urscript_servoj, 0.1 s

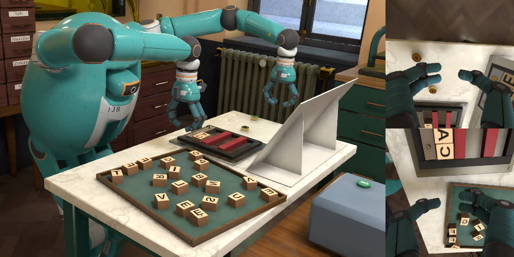R joints 118 56 -83 111 -80 83 -92, 446 -81 77, 1 -1 -100, 99 -14 1, 30, tips 0 -24 130, 12 23 131, -12 23 131. L joints 116 74 -95 78 -73 82 20, 581 340 80, 0 0 -100, 99 -13 0, 28, tips 0 23 130, 12 -22 131, -12 -22 131. Torso joints 415. Base. Camera 1077 -1113 523, -47 81 -34, 85 52 6
servoj([2.0553, 0.9697, -1.4548, 1.9373, -1.3889, 1.4417, -1.6074]) # right
rq_move(194) # right
set_thumb([0.000, -0.024, 0.130]) # right
set_index([0.012, 0.023, 0.131]) # right
set_middle([-0.012, 0.023, 0.131]) # right
servoj([2.0266, 1.2831, -1.6618, 1.3647, -1.2749, 1.4318, 0.3413]) # left
rq_move(198) # left
set_thumb([0.000, 0.023, 0.130]) # left
set_index([0.012, -0.022, 0.131]) # left
set_middle([-0.012, -0.022, 0.131]) # left
set_torso([0.415])
set_base([0.000, 0.000, 0.0000])

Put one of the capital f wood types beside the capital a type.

servoj([1.9976, 1.1881, -1.4578, 2.0514, -1.3943, 1.4329, -1.7219]) # right
rq_move(193) # right
set_thumb([0.000, -0.025, 0.130]) # right
servoj([2.0201, 1.2795, -1.6640, 1.3624, -1.2752, 1.4277, 0.3404]) # left
set_thumb([0.000, 0.024, 0.130]) # left
set_torso([0.417])
set_base([0.000, 0.000, -0.0001])
